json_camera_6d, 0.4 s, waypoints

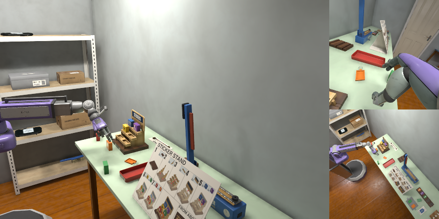R -335 168 1528, 38 87 31, 39 15 -91, 72, tips 15 4 122, 24 91 123, 7 91 123, -9 31 79, -18 32 70. Base. Camera 797, 1 -95 -31
{"arm": {"position": [-0.335, 0.168, 1.528], "rotation": [0.840, -0.466, 0.279, 0.386, 0.151, -0.910], "gripper": 0.072, "thumb": [0.015, 0.004, 0.122], "index": [0.024, 0.091, 0.123], "middle": [0.007, 0.091, 0.123], "ring": [-0.009, 0.031, 0.079], "little": [-0.018, 0.032, 0.070]}, "base": [0.000, 0.000, 0.000]}

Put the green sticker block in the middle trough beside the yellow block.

{"arm": {"position": [-0.363, 0.259, 1.400], "rotation": [0.828, -0.537, 0.159, 0.361, 0.296, -0.884], "gripper": 0.072, "thumb": [0.015, 0.005, 0.122], "index": [0.024, 0.090, 0.123], "middle": [0.007, 0.091, 0.123], "ring": [-0.009, 0.031, 0.078], "little": [-0.018, 0.032, 0.071]}, "base": [0.000, 0.000, 0.000]}
